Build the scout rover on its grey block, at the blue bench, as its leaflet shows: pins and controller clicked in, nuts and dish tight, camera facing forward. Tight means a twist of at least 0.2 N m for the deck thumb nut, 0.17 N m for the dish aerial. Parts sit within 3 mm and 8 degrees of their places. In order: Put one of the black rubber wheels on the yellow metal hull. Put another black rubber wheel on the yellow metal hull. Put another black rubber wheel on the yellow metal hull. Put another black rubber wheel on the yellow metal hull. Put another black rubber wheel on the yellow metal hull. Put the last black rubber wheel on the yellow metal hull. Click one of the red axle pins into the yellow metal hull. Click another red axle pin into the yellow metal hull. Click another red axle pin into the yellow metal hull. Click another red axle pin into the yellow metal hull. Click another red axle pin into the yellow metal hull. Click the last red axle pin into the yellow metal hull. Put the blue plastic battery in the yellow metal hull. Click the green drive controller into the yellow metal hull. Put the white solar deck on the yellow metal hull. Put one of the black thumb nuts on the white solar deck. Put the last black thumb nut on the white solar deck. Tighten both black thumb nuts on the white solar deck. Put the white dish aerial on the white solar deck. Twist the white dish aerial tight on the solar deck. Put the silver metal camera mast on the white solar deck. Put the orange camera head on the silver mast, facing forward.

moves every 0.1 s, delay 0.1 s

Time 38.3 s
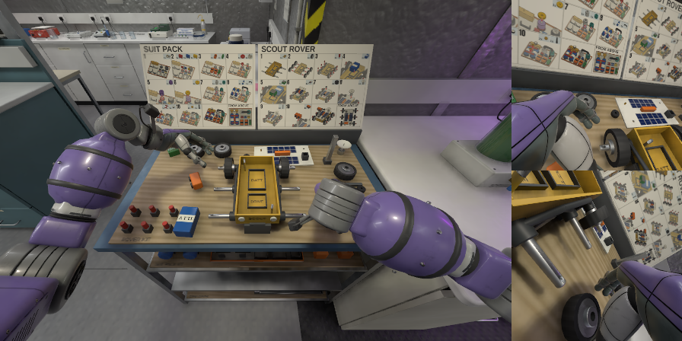C544 R553612317547588499501501600088t515495624i524598625m506599625r490540566e598579263 L464594355573566483501475403076t515499624i524408626m507408625r490459566e416584270 E500545

R500512500501499501500t500512500i500489500m500488500
R501508500500500500500t500505500i500498500m500497500
Rt501519499i499491500m500491499r500500498
R500501500t502534495i499484499m500485497r500500497
Rt504544490i498478498m500479496
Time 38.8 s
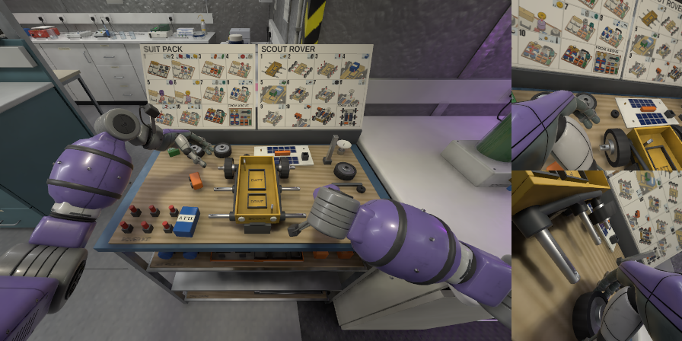C544 R553616317547588500500500600064t515508624i524587626m506587625r490540565e598580261 L464594355573566483501475403076t515499624i524408626m507408625r490459566e416584271 E500545

Rt503539491i499480498m500482496r500500497
Rt503535493i498481498m500482497r500500497
Rt502528496i499485499m500486498
Rt502520498i499489500m500490499r500500497
R500499500t501513499i499493500m500494500
R500493501500500501500t501509500i499494500m500495500r500501497
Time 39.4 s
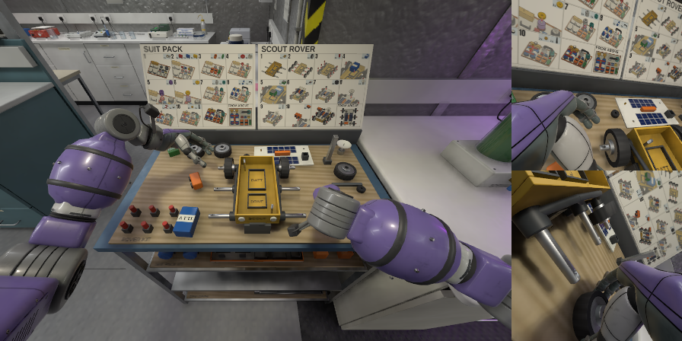C544 R553616317547588500500500600063t514509624i524586625m506587625r490540560e598580261 L464594355573566483501475403076t515499624i524408626m507408625r490459566e416584270 E500545

R499486502499501503500t501507500i499495500m500496500
R499484504497503507500t501509500m500495500r500501499
R498487506495505511500t501517499i499492500m500492499r500501500
R498491508494506514500t501527497i499487499m500488498
R498494508494507516500t501532495i499484499m500485497r500501499
